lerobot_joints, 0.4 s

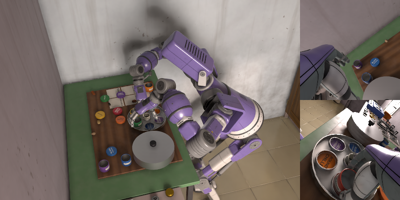R joints 102 72 -70 119 111 -67 -49, 408 -188 51, 0 0 -100, 0 100 0, 46, tips 14 14 124, 23 74 125, 6 74 126, -10 43 56. L joints 151 55 -76 122 89 -98 66, 452 168 296, 0 0 -100, -100 0 0, 96, tips 15 12 123, 21 -106 124, 4 -106 125, -13 -107 122. Torso joints 326. Base. Camera 572 1262 1396, -10 -74 -67, -98 18 -5
{"right_j1.pos": 102.2, "right_j2.pos": 71.8, "right_j3.pos": -70.4, "right_j4.pos": 119.3, "right_j5.pos": 110.9, "right_j6.pos": -66.6, "right_j7.pos": -48.9, "right_grip.pos": 48, "right_thumb_x.pos": 14.0, "right_thumb_y.pos": 13.7, "right_thumb_z.pos": 124.4, "right_index_x.pos": 23.5, "right_index_y.pos": 74.4, "right_index_z.pos": 125.4, "right_middle_x.pos": 6.0, "right_middle_y.pos": 74.5, "right_middle_z.pos": 125.5, "right_ring_x.pos": -9.9, "right_ring_y.pos": 43.4, "right_ring_z.pos": 55.7, "left_j1.pos": 151.2, "left_j2.pos": 54.9, "left_j3.pos": -75.9, "left_j4.pos": 121.6, "left_j5.pos": 89.1, "left_j6.pos": -98.4, "left_j7.pos": 66.0, "left_grip.pos": 100, "left_thumb_x.pos": 15.1, "left_thumb_y.pos": 12.0, "left_thumb_z.pos": 123.1, "left_index_x.pos": 21.1, "left_index_y.pos": -105.7, "left_index_z.pos": 124.2, "left_middle_x.pos": 4.0, "left_middle_y.pos": -106.2, "left_middle_z.pos": 125.3, "left_ring_x.pos": -12.5, "left_ring_y.pos": -106.9, "left_ring_z.pos": 121.5, "t1.pos": 325.8, "forward.pos": 0.0, "left.pos": 0.0, "turn_left.pos": 0.0}

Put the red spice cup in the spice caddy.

{"right_j1.pos": 103.0, "right_j2.pos": 71.5, "right_j3.pos": -69.7, "right_j4.pos": 119.2, "right_j5.pos": 112.0, "right_j6.pos": -67.9, "right_j7.pos": -48.1, "right_grip.pos": 53, "right_thumb_x.pos": 14.2, "right_thumb_y.pos": 10.8, "right_thumb_z.pos": 124.5, "right_index_x.pos": 23.6, "right_index_y.pos": 76.7, "right_index_z.pos": 125.3, "right_middle_x.pos": 6.0, "right_middle_y.pos": 76.8, "right_middle_z.pos": 125.7, "right_ring_x.pos": -9.9, "right_ring_y.pos": 43.5, "right_ring_z.pos": 55.8, "left_j1.pos": 151.2, "left_j2.pos": 55.0, "left_j3.pos": -75.9, "left_j4.pos": 121.6, "left_j5.pos": 89.1, "left_j6.pos": -98.4, "left_j7.pos": 65.9, "left_grip.pos": 100, "left_thumb_x.pos": 15.1, "left_thumb_y.pos": 12.0, "left_thumb_z.pos": 123.1, "left_index_x.pos": 21.1, "left_index_y.pos": -105.7, "left_index_z.pos": 124.2, "left_middle_x.pos": 4.0, "left_middle_y.pos": -106.2, "left_middle_z.pos": 125.3, "left_ring_x.pos": -12.5, "left_ring_y.pos": -106.9, "left_ring_z.pos": 121.5, "t1.pos": 325.8, "forward.pos": -0.1, "left.pos": -0.1, "turn_left.pos": 0.0}
